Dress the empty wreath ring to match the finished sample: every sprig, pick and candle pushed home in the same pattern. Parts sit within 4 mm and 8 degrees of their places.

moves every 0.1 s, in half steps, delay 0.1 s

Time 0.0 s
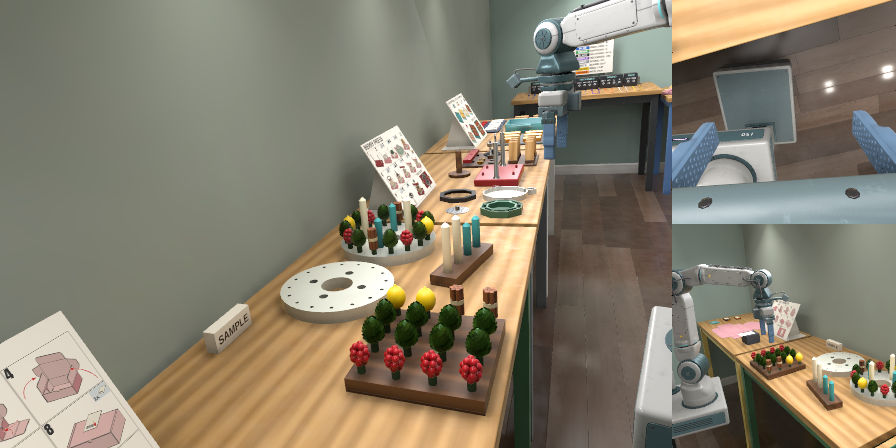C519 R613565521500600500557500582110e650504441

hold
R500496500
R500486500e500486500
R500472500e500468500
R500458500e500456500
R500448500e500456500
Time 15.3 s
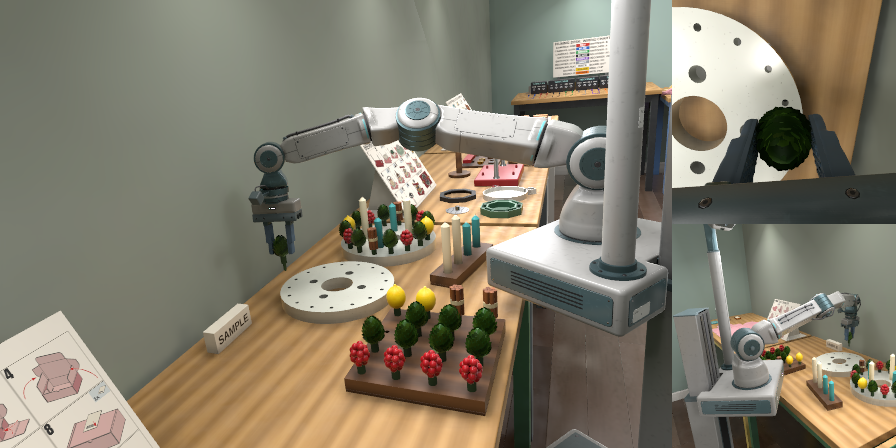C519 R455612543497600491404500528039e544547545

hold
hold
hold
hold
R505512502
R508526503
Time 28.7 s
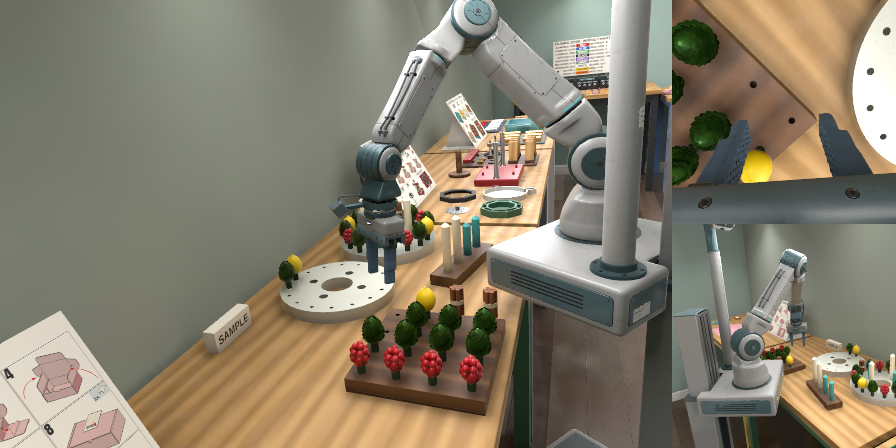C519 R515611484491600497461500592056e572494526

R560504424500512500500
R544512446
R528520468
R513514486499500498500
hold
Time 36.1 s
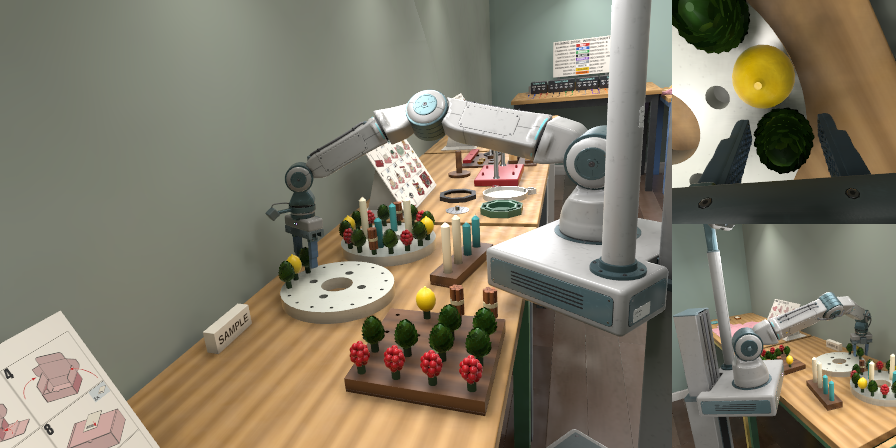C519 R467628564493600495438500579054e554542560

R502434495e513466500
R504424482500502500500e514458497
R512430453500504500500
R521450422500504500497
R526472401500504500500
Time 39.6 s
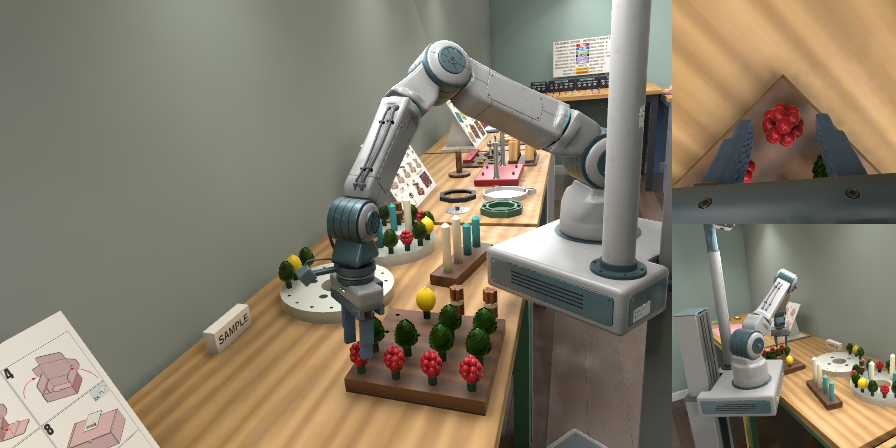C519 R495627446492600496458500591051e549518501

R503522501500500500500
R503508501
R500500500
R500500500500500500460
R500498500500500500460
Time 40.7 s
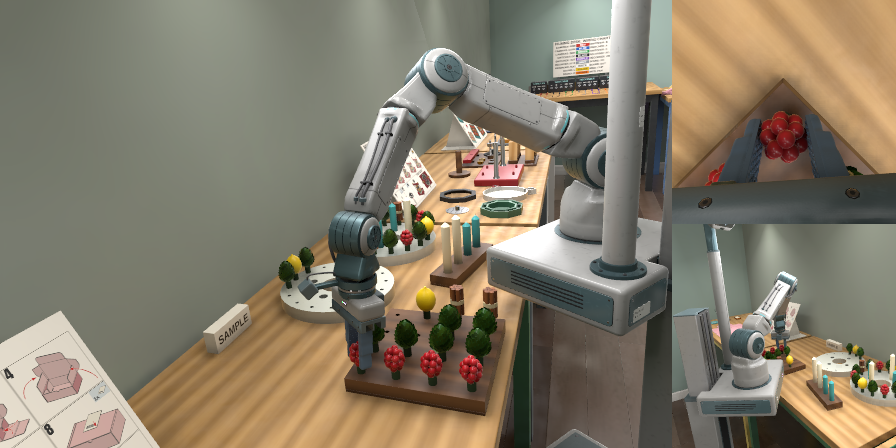C519 R495629446492600496458500591034e548519501

R499438512
R497434529500502500500
R491448561
R485468590500504500500
R481484608
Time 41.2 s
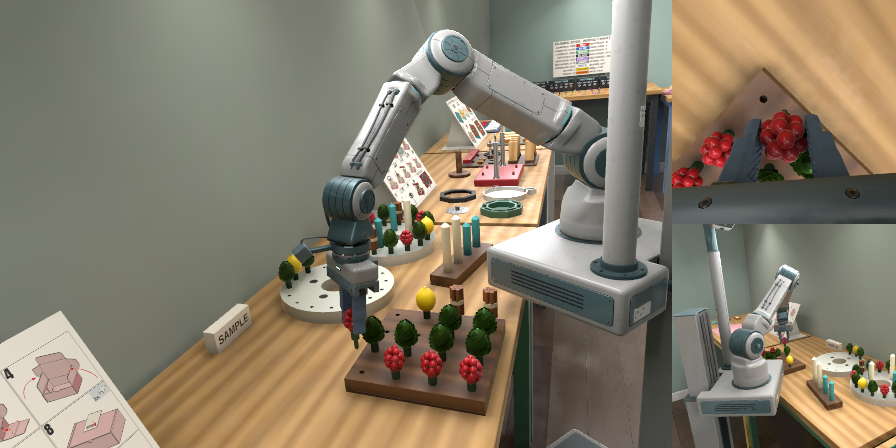C519 R494615458491600496459500591034e553511511

R481494613500504500500
R481498613500504500500
R483500612500504500500e512500568
R484498614502504499500
R484498614502506499500
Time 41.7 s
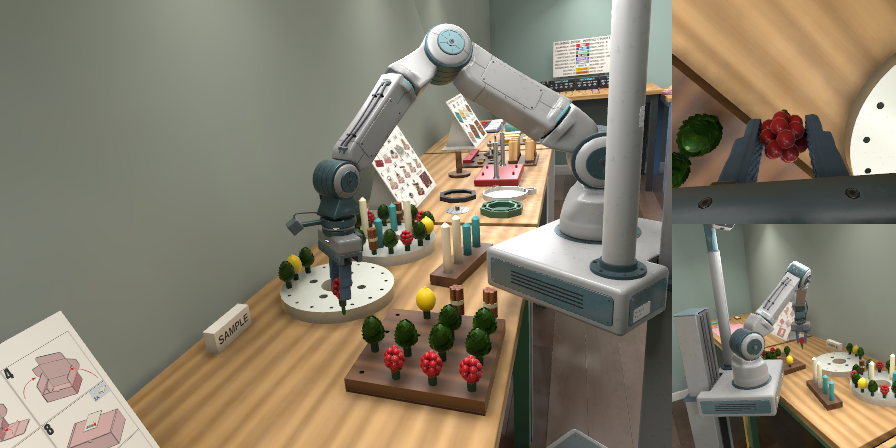C519 R489614488491600497463500593034e557509528

R481498613500506500500
R481500613500506500500
R480500616500506500500
R482500615500506500500
R482498615
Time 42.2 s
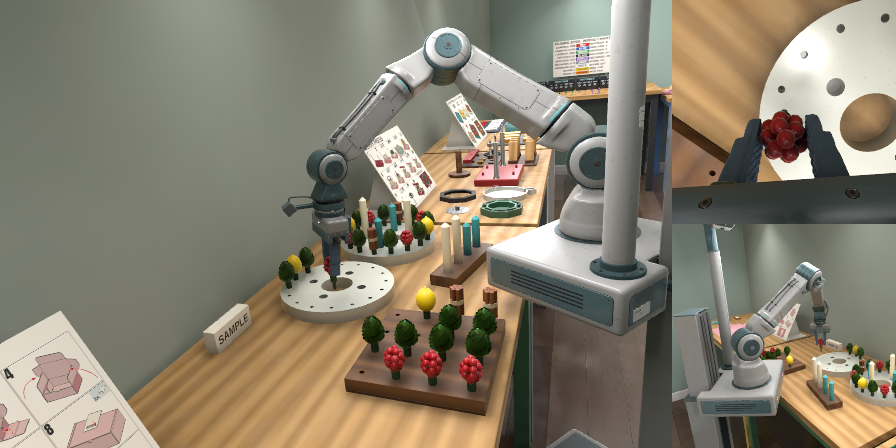C519 R484614518491600497468500595034e561511543

R483498612500504500500e512522554
R481500613500506500500e511526553
R482500615e509528549
R482500615501504502500e507530546
R481498613501504502500
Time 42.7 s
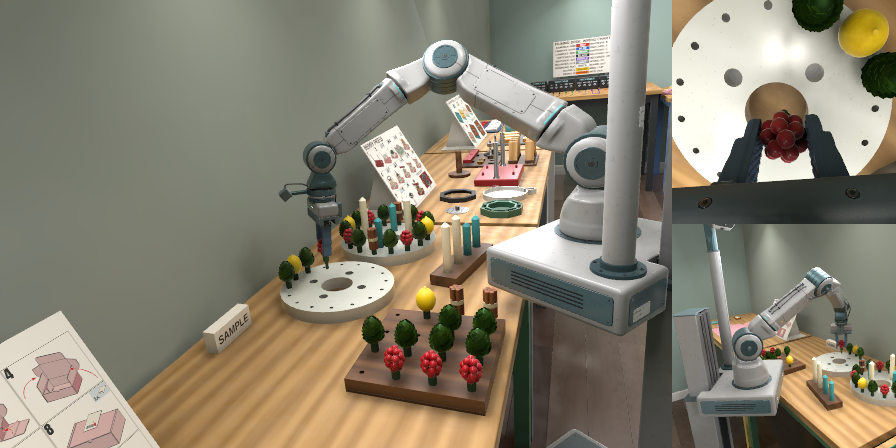C519 R480614548491600497471500596034e564518556

R483500607
R485506598502502499500
R489516571
R495524538
R498518514
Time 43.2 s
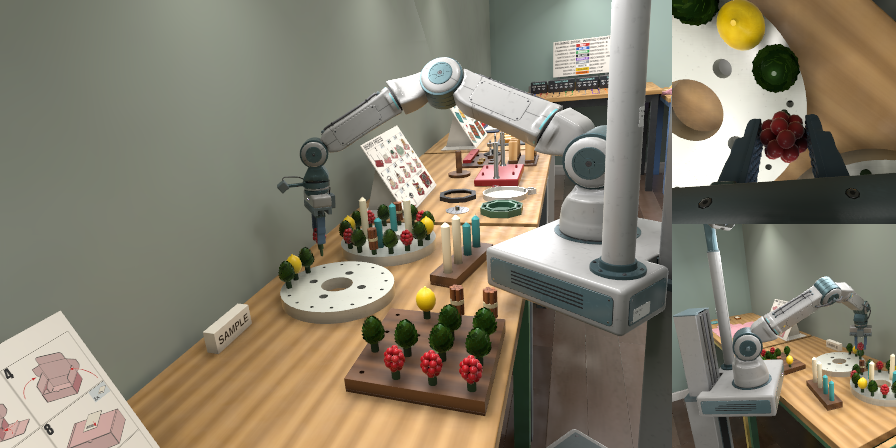C519 R477617570492600498473500596034e563527563

hold
hold
hold
R501512497
R503522496
R501530497
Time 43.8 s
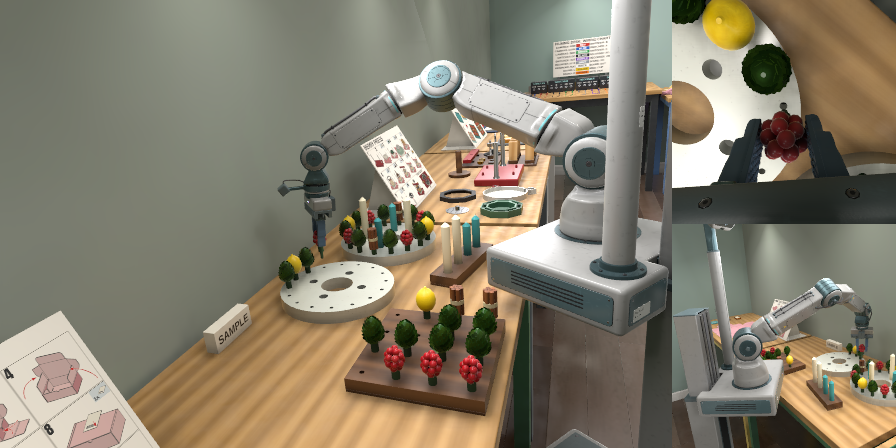C519 R477619570492600498473500596034e563528563

R502530499
R502532499
R500532500
R500532500
R500526500498500501500
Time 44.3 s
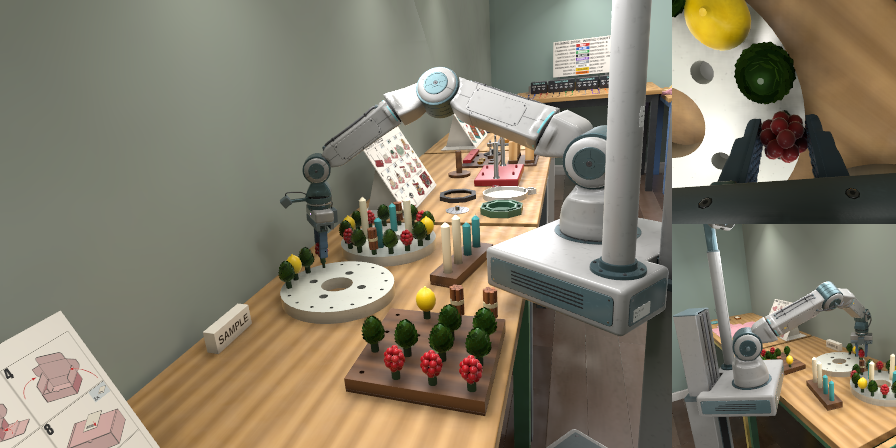C519 R477627570492600498473500596034e561532564

R500516500
hold
hold
R500506500500500500515
hold
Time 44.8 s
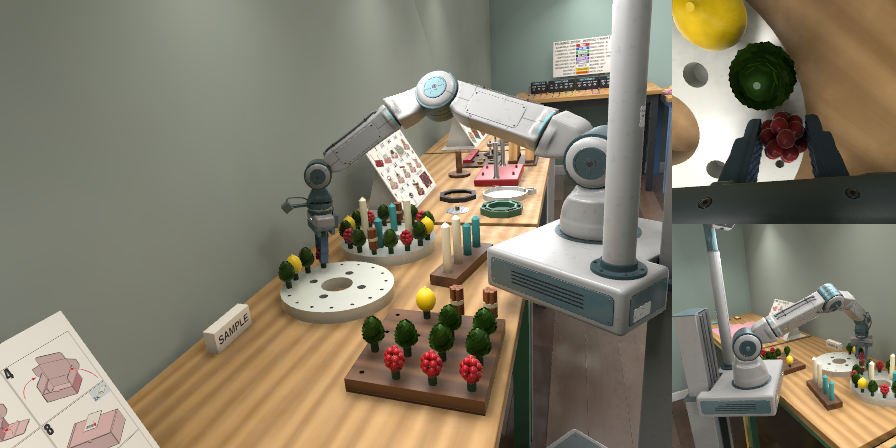C519 R477629570491600498473500596034e561533564

hold
R502500499
hold
hold
hold
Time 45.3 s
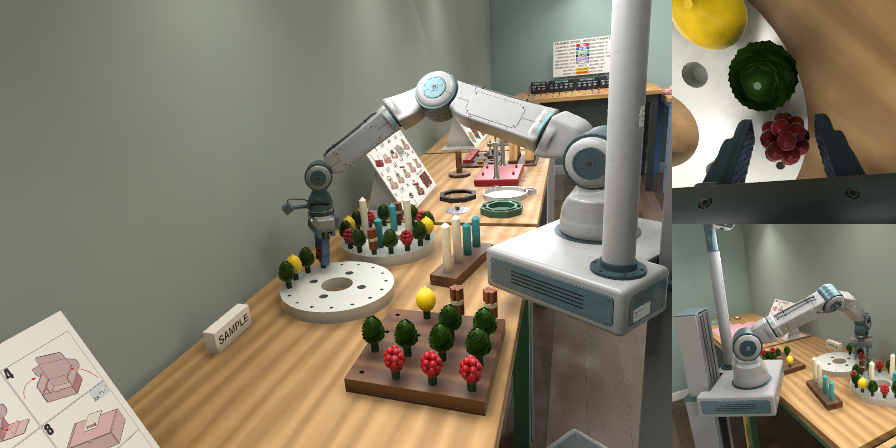C519 R477630570491600498473500596049e561533564

R500480500
R500458500
R502434495
R504422482e518456491
R511430452e519450484
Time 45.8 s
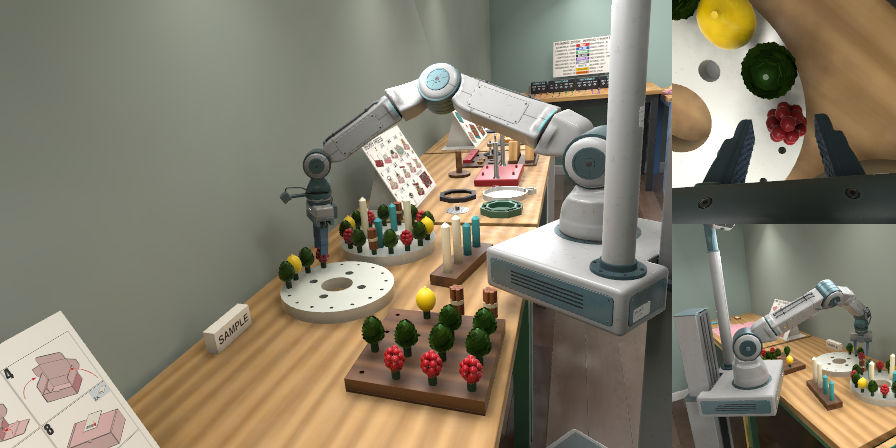C519 R477618568491600498473500596049e564526563

R519450423499498498507
R526472401
R528488392500498500500
R529498389500498500500
R529498389500496500500
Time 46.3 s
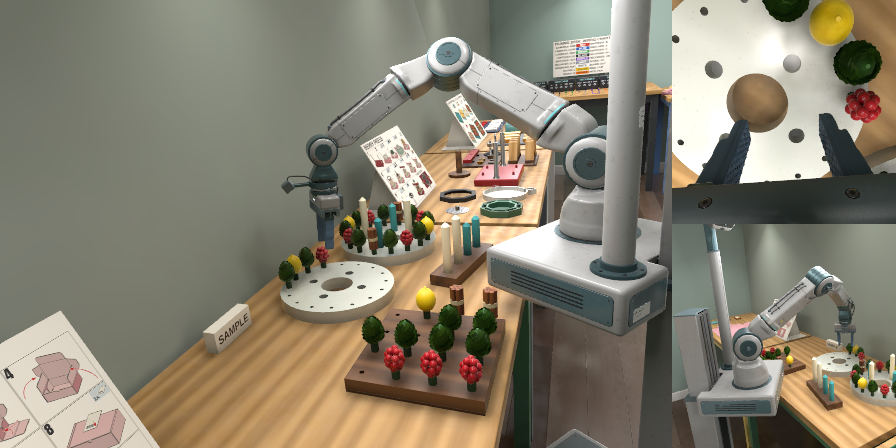C519 R484611543491600498471500596056e566513554

R527498390
R529498389499498498500e494476458
R529500389499498498500
R528500392
R528498392500496500500
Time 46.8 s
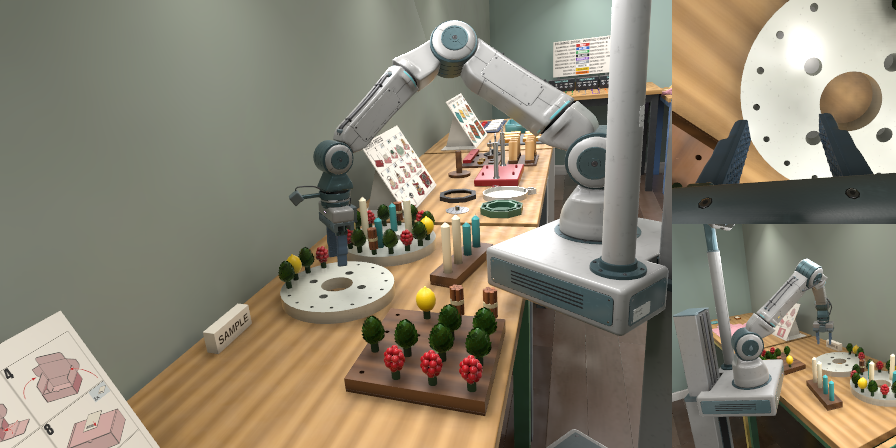C519 R490611514491600498469500595056e565506541

R527498390
R529498389
R529500389499498498500
R529498389
R528500392500498500500e489500447
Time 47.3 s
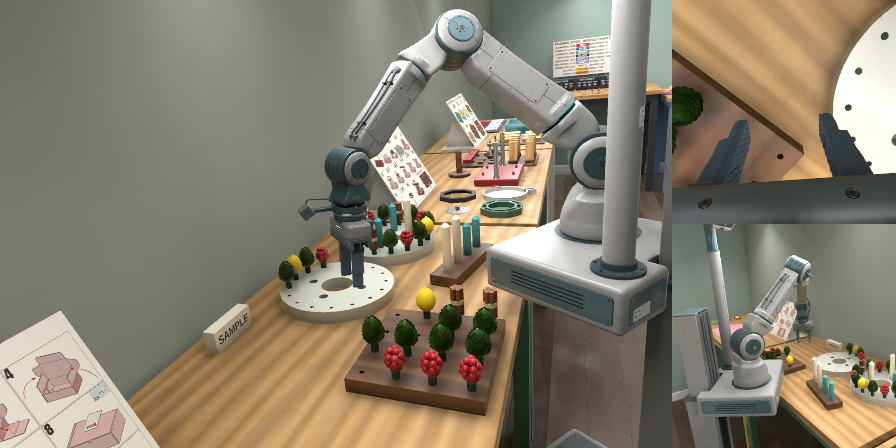C519 R498611484492600497467500594056e562502525

R527500394
R525504404500498500500
R517510428
R511518456
R506514481
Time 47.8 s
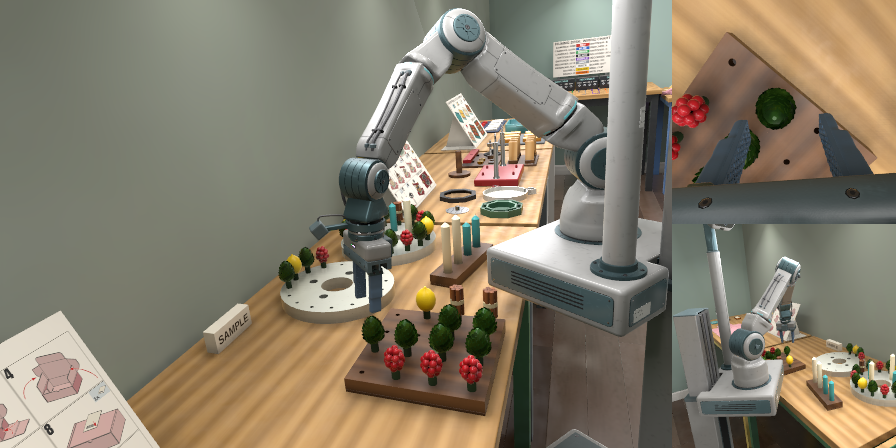C519 R503613463492600498466499594056e559504513

R502506495
hold
hold
R500514500
R501532502
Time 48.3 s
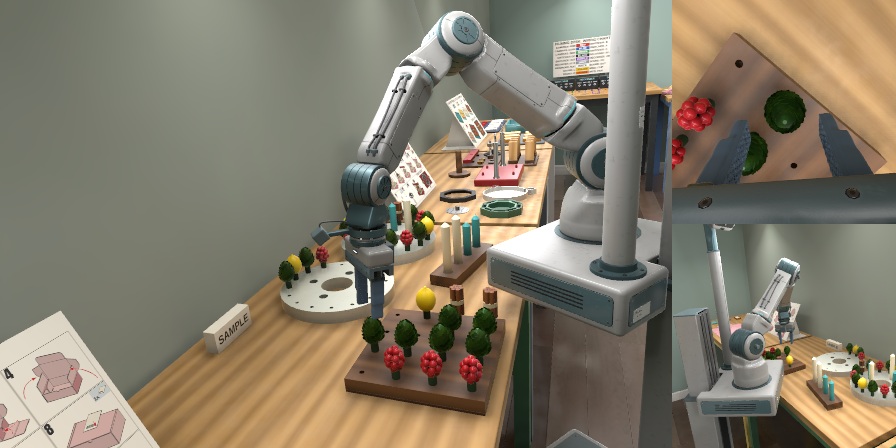C519 R503615462491600497466500594056e558505512

R501552502
R501562502
R500556500498498501500
R500540500
R501520502
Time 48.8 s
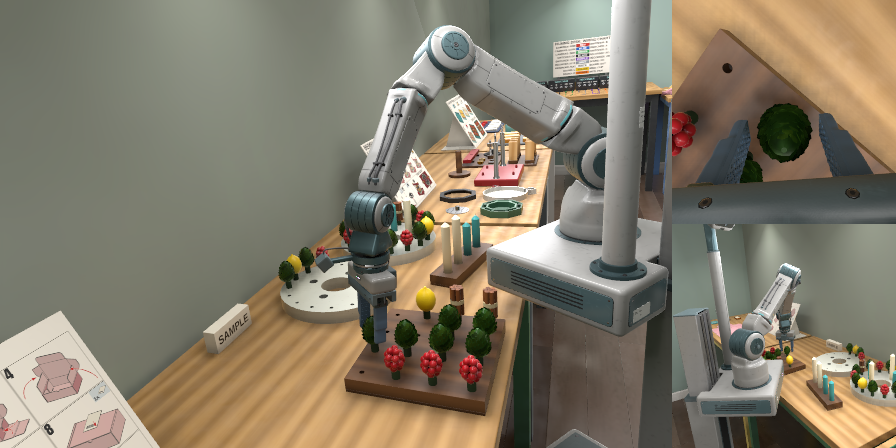C519 R503628462492600497465500594056e553511510

R500506500
hold
R500500500500500500460
R501500502500500500460
R501500502500500500460
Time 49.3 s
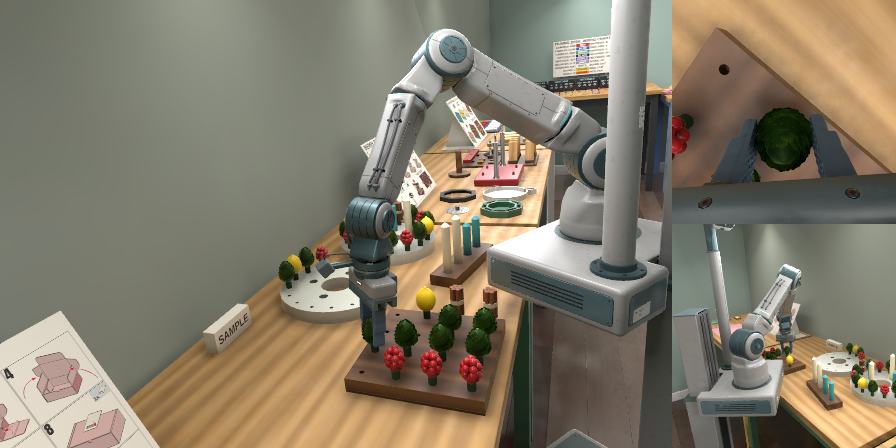C519 R503629462491600497465500594040e553512510

hold
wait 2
R500480500
R500460500
R500440509500502500500
R497436524500504500500
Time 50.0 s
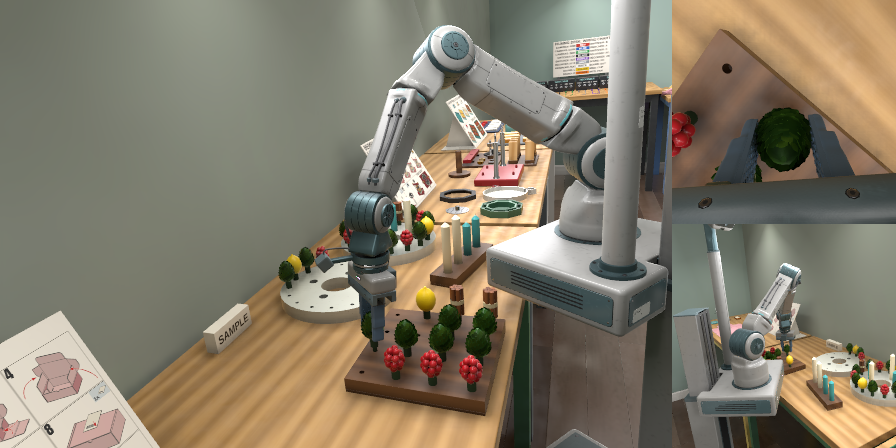C519 R503624462491600497465500594039e556508512

R491446556500506500500
R488466587499510498500e523480558
R486486606499512498500e519488564
R486496613500514500500e517494561
R485498611500514500500
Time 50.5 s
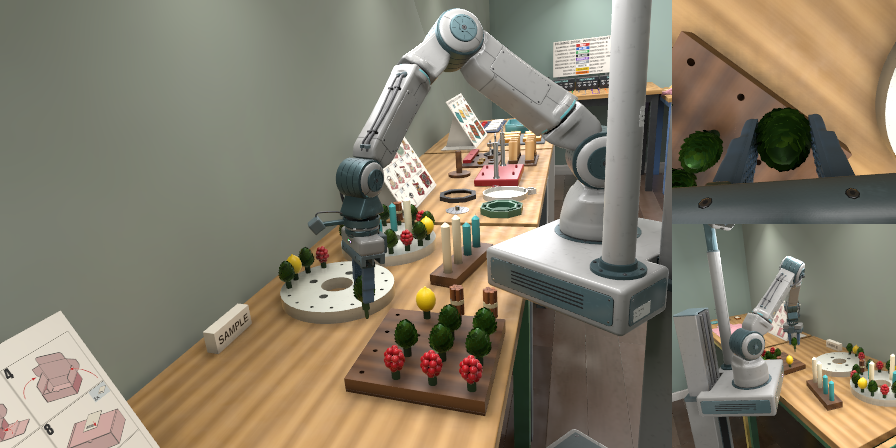C519 R500614482491600497473500596039e562502525

R484498609500514500500
R485500611500516500500
R485500611500518500500
R483498612501518502500
R484498614503516501500
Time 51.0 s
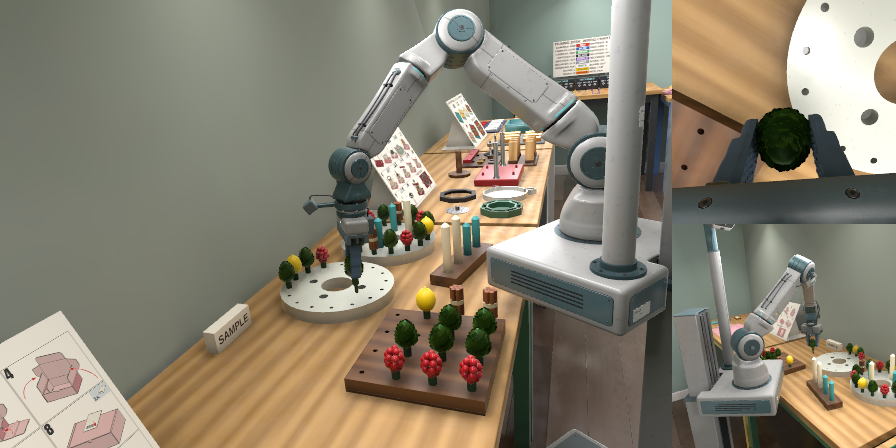C519 R496613511491600498487501599039e567503539

R485500611502516499500
R485500611500516500500
R486500613500516500500e513520552
R486498613500516500500
R485498611500514500500
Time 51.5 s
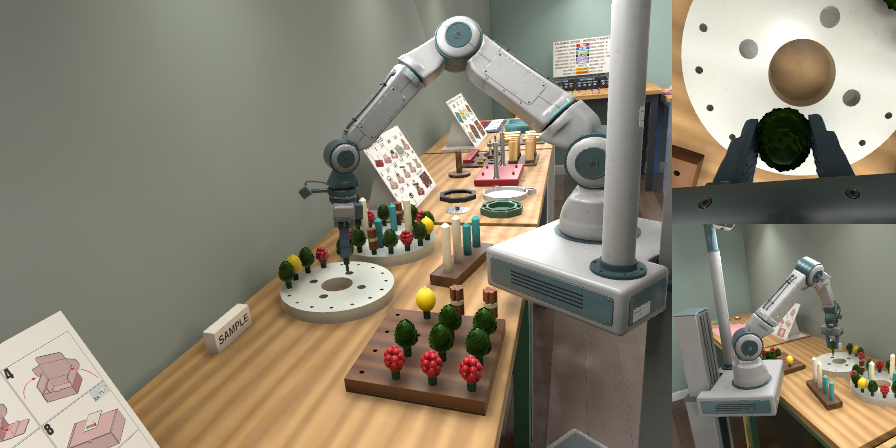C519 R493613541491600500502500600039e570507551

R484500609501512502500
R484502605501510502500
R486506597500508500500
R492516567
R496524536
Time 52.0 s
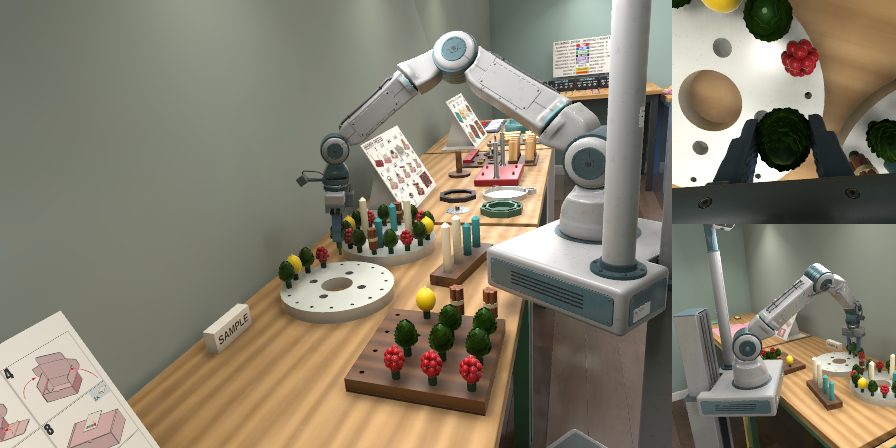C519 R489614568491600500512501599039e571515561

R498518514
hold
hold
hold
hold
R502510499
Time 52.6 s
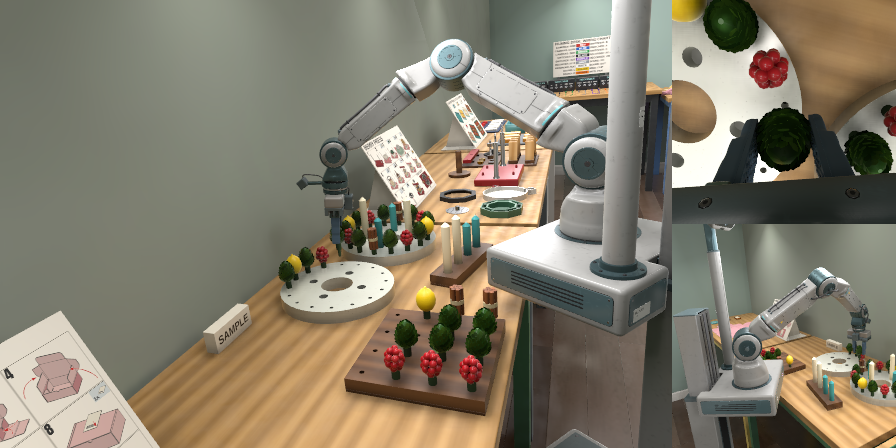C519 R489617571491600501512501599039e570516562

R502520499
R502528499
R500530500
R502532499
R500532500
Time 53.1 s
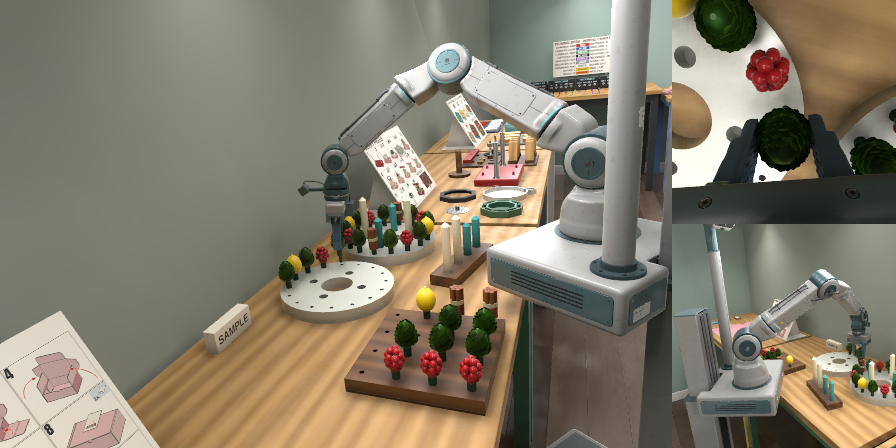C519 R489623571491600500511501599039e568519563

R499530498
R499524498
R502514499
hold
hold
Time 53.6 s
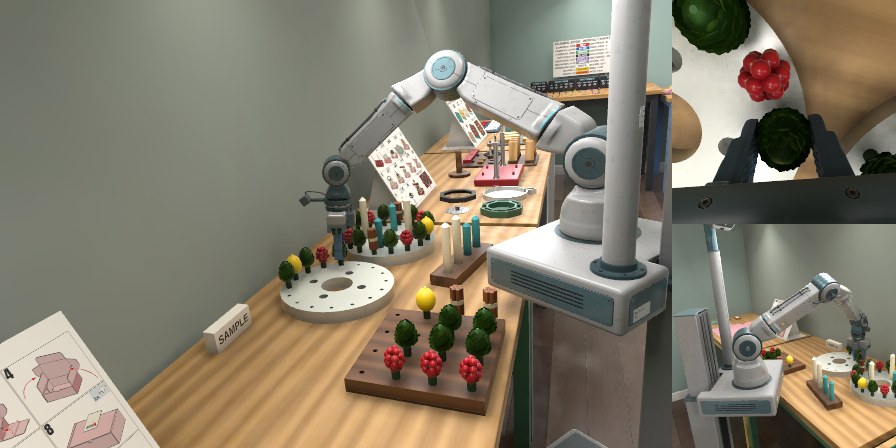C519 R489628571490600501512500599039e567522563

R502506499500500500515
hold
hold
R501498502
hold
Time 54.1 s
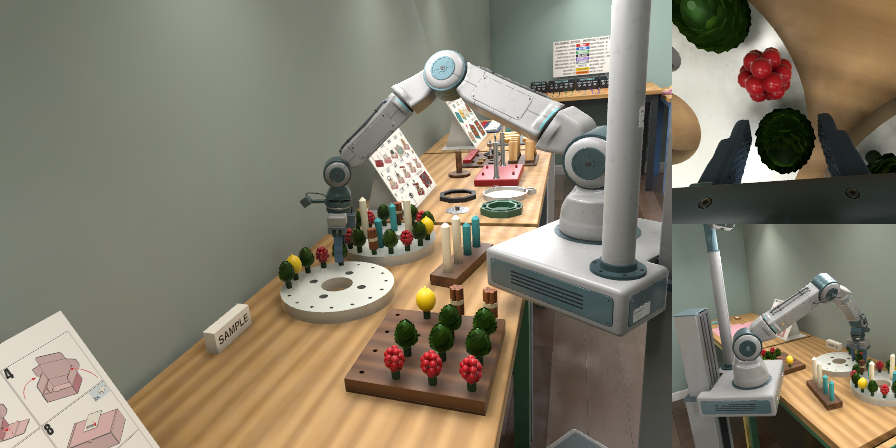C519 R489629571490600501512500599054e567522563

hold
hold
R500482500
R500460500e513484503
R504434491
R514420479
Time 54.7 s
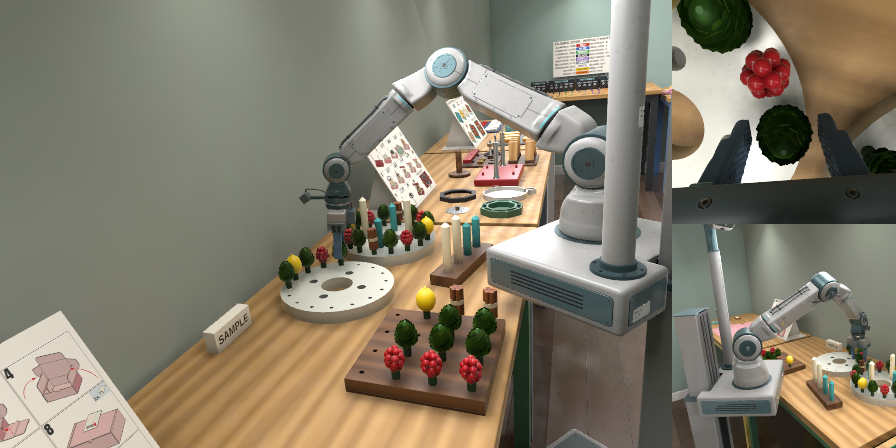C519 R489624571490600501512500599054e569518563

R531424455
R544440433499498498487
R554462416499496498500
R558480410
R560494407500498500500
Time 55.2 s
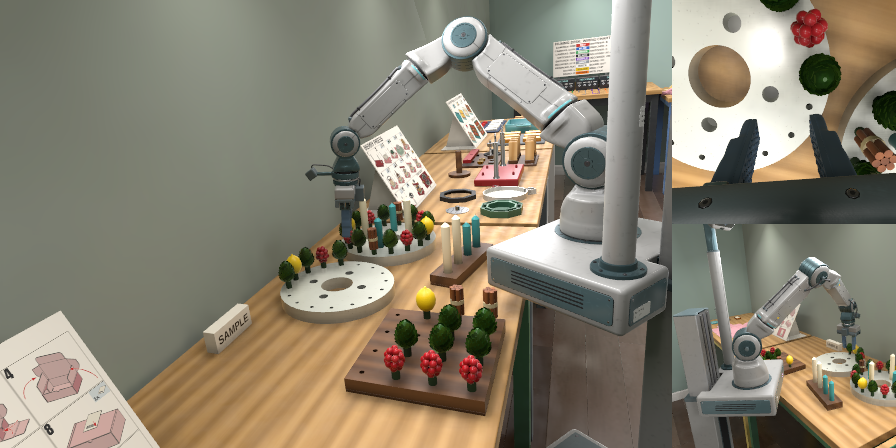C519 R499608555490600501510500600041e579501553

R561500408499498498500
R561502408499496498500e521464462
R561502408
R561502408500496500500
R561502408
